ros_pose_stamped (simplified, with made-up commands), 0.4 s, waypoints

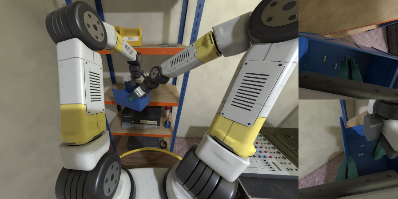R 504 104 147, 38 61 -70, 87 -49 3, 3. L 598 76 112, 3 -1 -100, -49 -87 0, 6. Camera -46 -1 476, 85 -1 -52, -1 -100 0
right_pose: {position: {x: 0.5045, y: 0.1040, z: 0.1465}, orientation: {x: -0.792, y: -0.469, z: -0.345, w: 0.183}}
right_gripper: {position: 0.0028}
left_pose: {position: {x: 0.5975, y: 0.0765, z: 0.1119}, orientation: {x: 0.968, y: -0.252, z: 0.014, w: 0.002}}
left_gripper: {position: 0.0057}

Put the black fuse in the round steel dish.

right_pose: {position: {x: 0.5047, y: 0.1038, z: 0.1471}, orientation: {x: -0.791, y: -0.469, z: -0.348, w: 0.181}}
right_gripper: {position: 0.0004}
left_pose: {position: {x: 0.6389, y: 0.1084, z: 0.1933}, orientation: {x: 0.965, y: -0.235, z: 0.117, w: 0.011}}
left_gripper: {position: 0.0055}
